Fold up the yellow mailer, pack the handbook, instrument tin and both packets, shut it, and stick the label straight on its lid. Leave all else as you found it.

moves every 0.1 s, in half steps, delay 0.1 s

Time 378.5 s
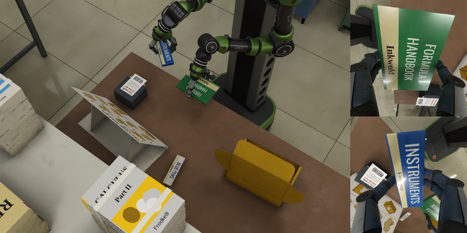C559 R482881576500600500597500524052t500467645i512536646m488536646e532860652 L521896534500600500440500420110t500566647i512439648m488439648e614860566

hold
hold
hold
hold
B501502501
B503509504
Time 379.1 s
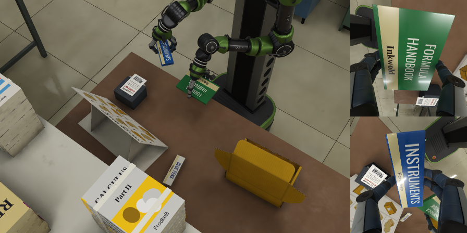C559 R482881577500600500597499523052t500467645i512536646m488536646e532860652 L521896534500600500440500420110t500566647i512439648m488439648e614860566

B505518508
B508528512
B511538516
B513547519
B515554522
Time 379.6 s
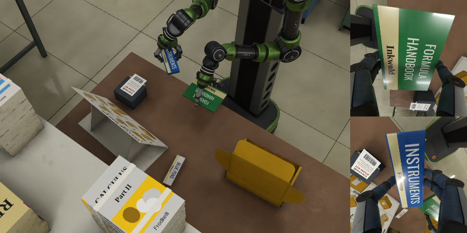C559 R490881561501600500596499527052t500467645i512536646m488536646e536860640 L531896520501600500443500418110t500566647i512439648m488439648e621860557

B516559525
B517563527
B518566528
B518568529
B518568529
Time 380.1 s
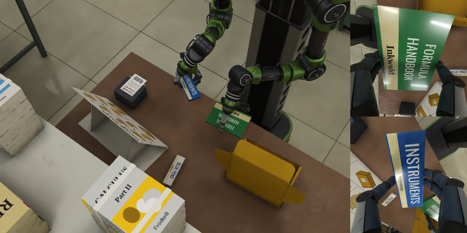C559 R512881523501600500593499536052t500467645i512536646m488536646e550860608 L557896486501600500451500413110t500566647i512439648m488439648e642860532

B518567528
B518564527
Lt500480503m500521502 B516559525
B514553523
B513546519
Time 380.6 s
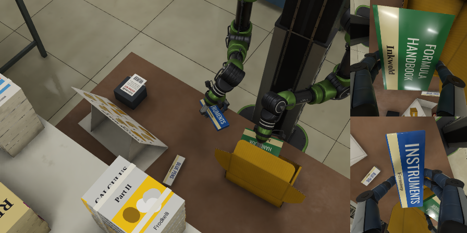C559 R539881486500600501589500545052t500467645i512536646m488536646e569860574 L588896454500600501460501408110t500566647i512439648m488439648e668860508

R498498506497500500500 B511538516
B508528512
B505518508
R496498507 B503509504
hold
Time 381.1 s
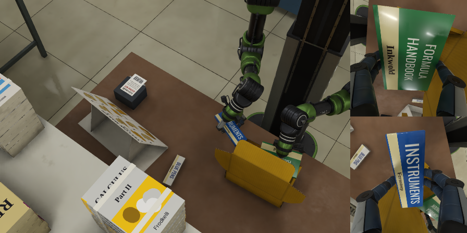C559 R553881469500600500587500549052t500467645i512536646m488536646e580860557 L603896440500600501465501407110t500566647i512439648m488439648e682860497

hold
hold
hold
hold
E501500
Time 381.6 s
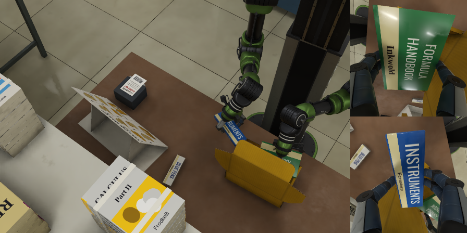C559 R553881470500600500587500549052t500467645i512536646m488536646e581860557 L602896440501600500465500406110t500566647i512439648m488439648e683860496

E515506
E542517
E574530
E596538
E599539
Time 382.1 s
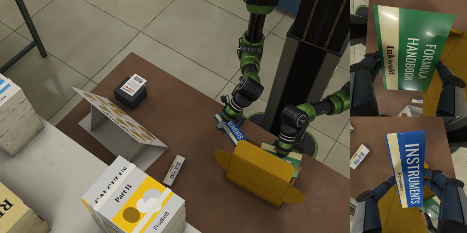C559 R553881470500600500587500549052t500467645i512536646m488536646e581860557 L603896440500600500465500406110t500566647i512439648m488439648e683860496

E578531
hold
hold
hold
hold
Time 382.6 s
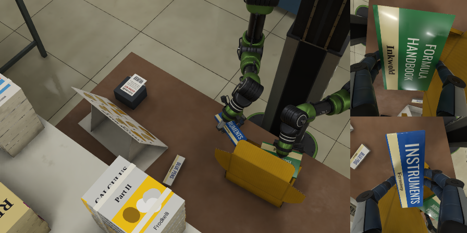C559 R553881470500600500587500549052t500467645i512536646m488536646e581860557 L603896440500600500465500406110t500566647i512439648m488439648e683860496

hold
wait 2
L465510495500518500500
L431526490501534502500
L419556485501538502500
L434576487499528503500
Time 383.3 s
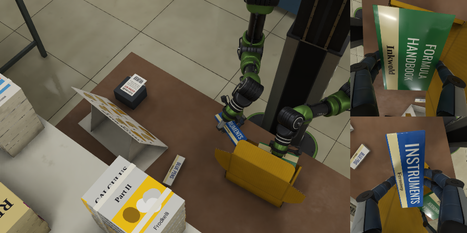C559 R553881470500600500587500549052t500467645i512536646m488536646e581860557 L597898439500600501455501411110t500566647i512439648m488439648e680860495

L463566491498516501500
L484540497
hold
L501504502
hold
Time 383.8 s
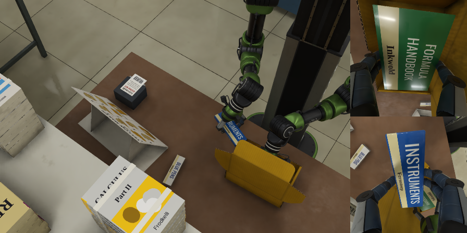C559 R553881470500600500587500549052t500467645i512536646m488536646e581860557 L590908437500600500447500415110t500566647i512439648m488439648e676860492

hold
L501524502
L504550505
L504574505
L503582503
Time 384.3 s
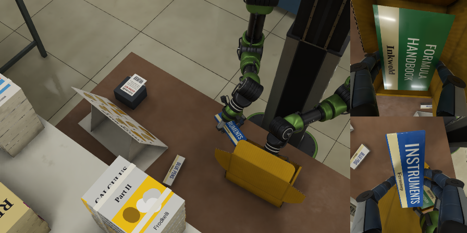C559 R553881470500600500587500549052t500467645i512536646m488536646e581860557 L590913438500600500447500415110t500566647i512439648m488439648e676860492

L500584500
L499580496
L499564498
L500544500
L501524502
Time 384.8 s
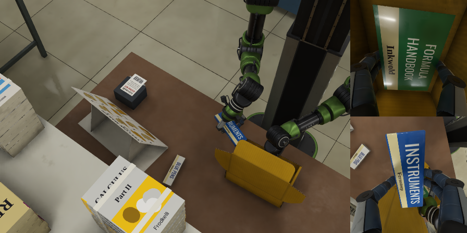C559 R553881470500600500587500549052t500467645i512536646m488536646e581860557 L590928437500600500447500415110t500566647i512439648m488439648e675860492

hold
hold
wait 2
Lt500490503i500510502m500510502
Lt500501500i500501500m500501500
Lt500501500i500498500m500498500
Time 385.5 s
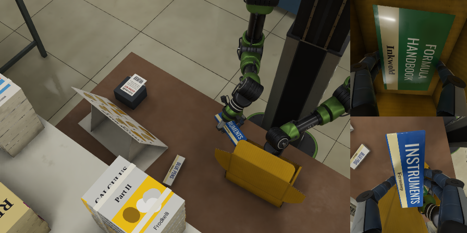C559 R553881470500600500587500549052t500467645i512536646m488536646e581860557 L590930437500600500447501415110t500567647i512439648m488439648e674860492

Lt500502500i500497500m500497500
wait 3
L503502501
Lt500498500
hold
Li500499500
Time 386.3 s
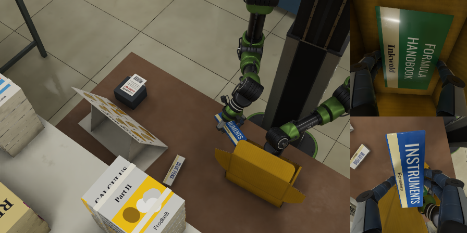C559 R553881470500600500587500549052t500467645i512536646m488536646e581860557 L590930437500600500447500415115t500569646i512436648m488436648e674860492

hold
Li500499500
R521502487500492500500 L503476503t500494499i500504499m500505499
R555512456500478500500 L504428505t500490499i500508499m500508499
R588522430500464500500 L504380505t500503499i500504499m500504499
R607528413500458500500 L506350506t500493502i500505501m500505501
R614534408500456500500 L527354510495496504500t500479501i500513501m500514501
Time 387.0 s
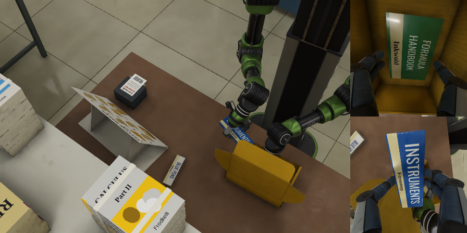C559 R561883463500600500581500559052t500467645i512536646m488536646e580860554 L590919437500600500447500415106t500565646i512442647m488442647e676860492

R614540406500456500500 L560370513486488509500t500498499i500501499m500502499
R613552409500458500500 L597402518476482517500t500498498i500506499m500507499
R607564413499462498500 L630438521469476521500t500494499i500508499m500509499
R593584426497468499500 L651470522466476524500i500510499m500511499
R574606443497476499500 L660492523467476526500t500489500i500511500m500512500
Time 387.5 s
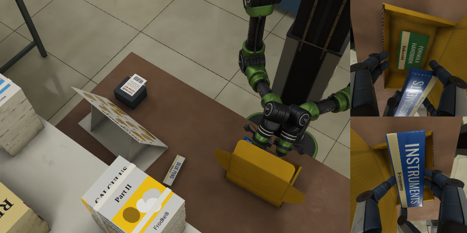C559 R582893444499600501561500579052t500467645i512536646m488536646e580860542 L605898440492599487456484412080t500551646i512453647m488454647e690859499

R548600462497484499500 L636502521472482522500t500489500i500512500m500512500
R525570481 L587504515t500489499i500512500m500512500
L541502509t500488500i500512500m500512500
Lt500488500i500512500m500512500
Lt500488500i500512500m500510500
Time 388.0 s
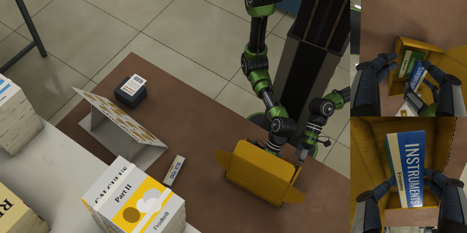C559 R591908438499600500553500585052t500467645i512536646m488536646e582860537 L625898442482594472468467411046t500534646i512470647m488472647e716847513

Lt500489500i500506500m500505500
Lt500495500i500505500m500503500
Lt500496499i500504499m500503499
R501518502 Lt500489496i500511497m500510497
R502550499500498500500 Lt500496499i500503499m500503499
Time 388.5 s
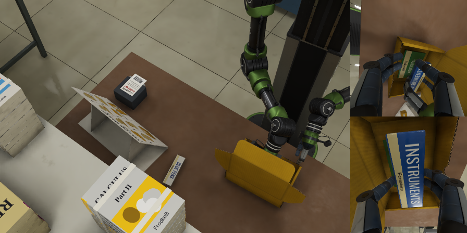C559 R591908438500600500553500585052t500467645i512536646m488536646e582860537 L625898442482594471468467411024t500522645i512481646m488480646e717847514

R501582496 Lt500501501i500498501m500498501
R498598494 Lt500505502
R496592495
R497568499 L501498502498500501500
R498540501 Li500499500
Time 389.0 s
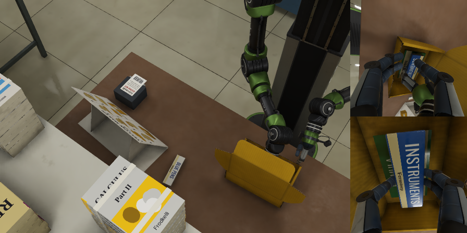C559 R590924437500600500553500585052t500467645i512536646m488536646e582859536 L625898442482594471468467411023t500521645i512481647m488480646e717847514

R499518503
hold
Rt500521495i500479495m500479495
hold
hold
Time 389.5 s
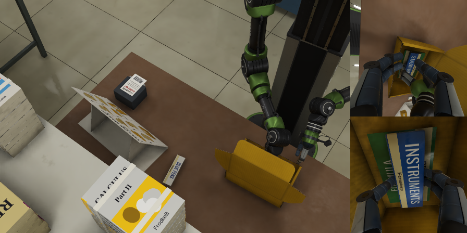C559 R590927437500600500553500585052t500467645i512536646m488536646e582859535 L625898442482594471468466412023t500521645i512480647m488480646e717847513

R501502502t500511498i500490499m500490499
Rt500501500i500500501m500500501
Rt500499500i500502500m500502500
Rt500498500i500503500m500503500
Rt500498500i500504500m500504500
Rt500494500i500506500m500506500
Rt500493500i500507500m500507500
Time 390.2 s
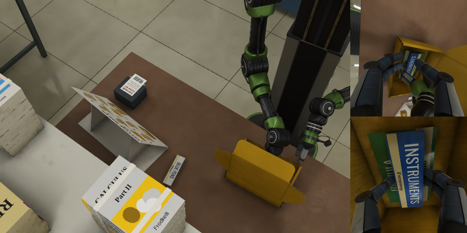C559 R590927436500600500553500585058t500463645i512538646m488538646e582859535 L625898442482594471468466412023t500521645i512480647m488480646e717847513

Ri500507500m500507500
Rt500498501
Ri500504501m500504501
hold
Ri500499501m500499501
Rt500504499i500496500m500496500
Rt500510499i500492500m500492500
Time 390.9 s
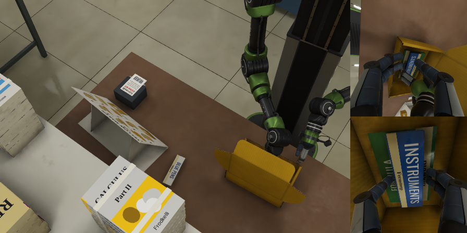C559 R590927436500600500553500585070t500457646i512545647m488545647e582859535 L625898442482594471468466412023t500521645i512480647m488480646e717847513

Rt500515497i500488499m500488499
Rt500509498
Rt500492501i500502500m500502500 L498500501
Rt500488501
Rt500488501i500504500m500504500
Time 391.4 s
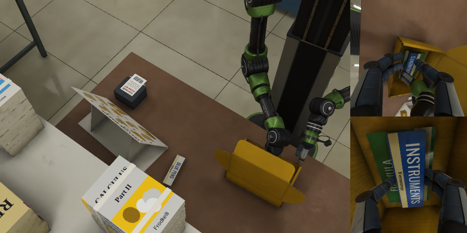C559 R591927437500600500553500585056t500465645i512539646m488539646e582859535 L625898442482594471468466412023t500521645i512480647m488480646e717847513

Rt500495501m500504501
R499476504t500505500i500498500m500498500
R502426506t500515499i500491500m500491500
R501378508498502501500t500523496i500484498m500484498
R496348512497504499500t500523494i500482497m500482497
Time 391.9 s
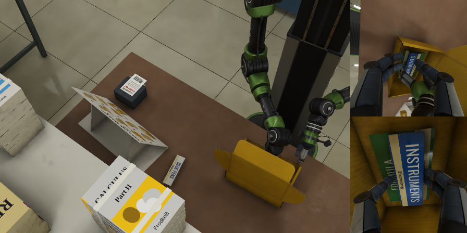C559 R590924437500600500553500585059t500462646i512538646m488538646e582859536 L625898442482594471468466412023t500521645i512480647m488480646e717847513

R471354527492516496500t500492501i500505501m500505501
R440378542485530493500
R441424539487530492500
R458462527m500505500
hold
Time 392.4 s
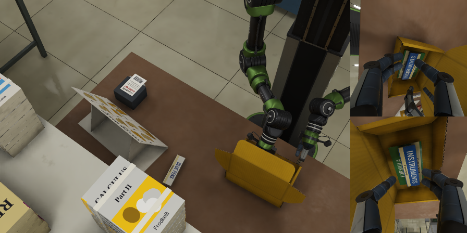C559 R584899441502600493562504578056t500463645i512536647m488536647e580860543 L625898442482594471468466412023t500521645i512480647m488480646e717847513

Rt500499500
hold
hold
R492494507497504499500
R478486516493510498500 L497498503
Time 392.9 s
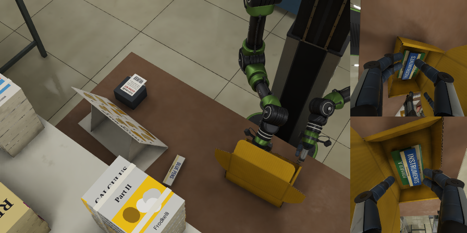C559 R582897442503600492565504576059t500461645i512538647m488538647e580860544 L625898442482594471468466412023t500521645i512480647m488480646e717847513

R440482533486528496500
R401482551478546493500
R368490560476560491500
R351498559476568491500
R346508551483568493500
